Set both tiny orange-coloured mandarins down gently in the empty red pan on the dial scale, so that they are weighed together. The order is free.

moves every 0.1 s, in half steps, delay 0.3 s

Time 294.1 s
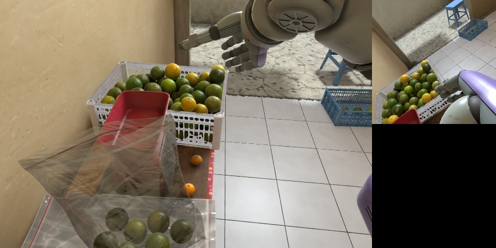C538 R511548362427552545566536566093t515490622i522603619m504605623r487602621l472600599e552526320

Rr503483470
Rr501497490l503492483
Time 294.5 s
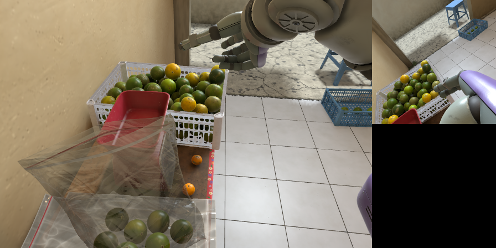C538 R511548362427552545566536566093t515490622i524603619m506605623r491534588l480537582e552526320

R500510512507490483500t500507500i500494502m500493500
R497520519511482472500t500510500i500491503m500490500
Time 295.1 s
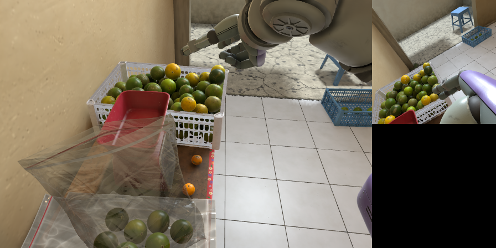C538 R510550364430557542565526572087t515497622i524598621m506599623r491532578l481532571e551528322

R490544537518452450500t500508500m500494500
R491544535516448453500t500506500i500494500m500495500
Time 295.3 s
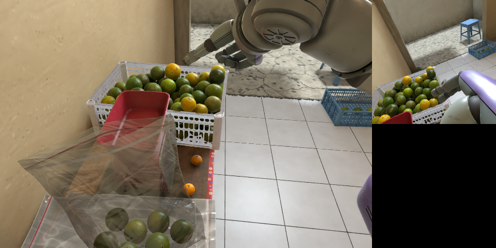C538 R509554367435565539560513579074t515503622i524593622m506592623r491532578l481532571e550531324

R491546535517446456500t500504500i500495500m500497500
R491548535516444458500t500499500i500496500
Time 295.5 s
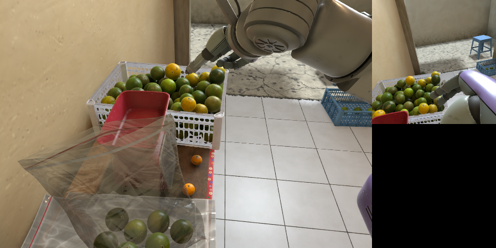C538 R508558370442574534549499587061t515510622i524586623m506584623r491532578l481532571e550534327

R491550535515442462500t500499500
R493550536514438464500t500501500
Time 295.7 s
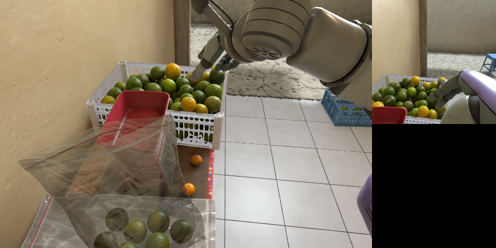C538 R507563373449581529532487594054t515514622i524583623m506582623r491532578l481532571e551537330

R494550534515436467500t500503499i500498500m500497499r500499498l501500499
R496552531513436470500t500501500i500499500m500499500r500500499l501500500
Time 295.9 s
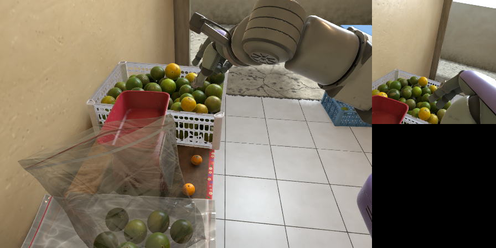C538 R507568376456586525511478597049t515516622i524580623m506579623r491532578l481532571e552541334

R496556531511434472500t500501500m500499500
R499558531512434474500m500501500
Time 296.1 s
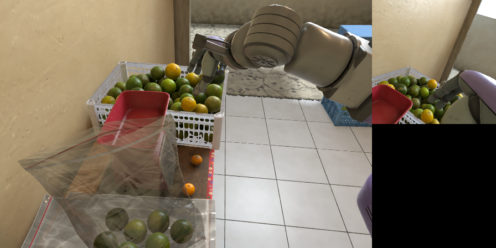C538 R506573380463591520488474596050t515515622i524579623m506579623r491532578l481532571e555544340

R500558529513434477500
R504562527511432479500
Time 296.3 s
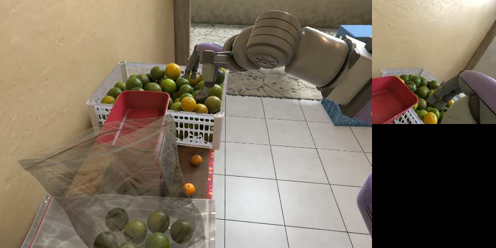C538 R505579382469594518465472589046t515517622i524578623m506577623r491531578l482532570e557548345

R507564526513430480500
R510568521514430483500
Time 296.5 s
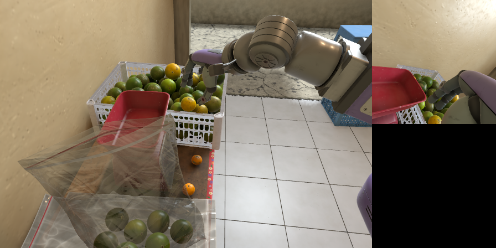C538 R505585385475596515444473578047t515516622i524578623m506578623r491532578l482532570e560551351

R515574517514430485500
R521580511515430488500
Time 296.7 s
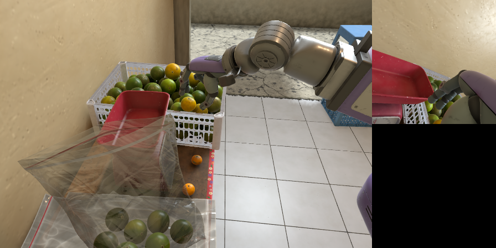C538 R505591388479597514425475562047t515516622i524578623m506578623r491532578l482532570e562555358

R525588509518430490500
R524596506520432492500
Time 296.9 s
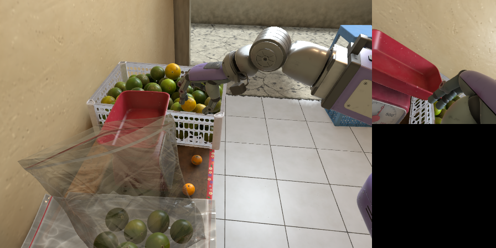C538 R506598390482597514412478541047t515517622i524578623m506578623r491532578l482532570e564559364

R526602505522436493500
R521598504522448493500
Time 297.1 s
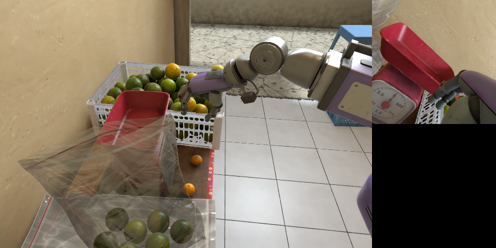C538 R508606392483597515404480518047t515517622i524578623m506578623r491532578l482532570e566565370

R516592505518460495500
R507578507512474496500
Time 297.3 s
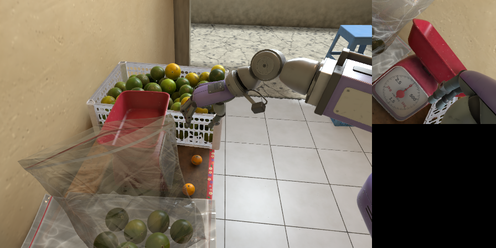C538 R510615392482597518402483494047t515517622i524578623m506578623r491532578l482532570e568572375

R501560510507484497500
R500536507
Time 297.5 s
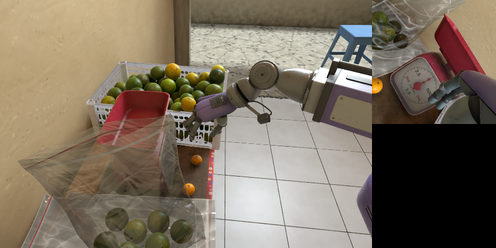C538 R512625393481596522404486475047t515517622i524578623m506578623r491532578l482532570e569579378

R499516504
hold
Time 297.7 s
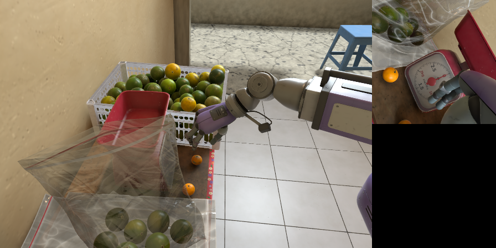C538 R513633394479595524407489465047t515517622i524578623m506578623r491532578l482532570e569586380

hold
hold
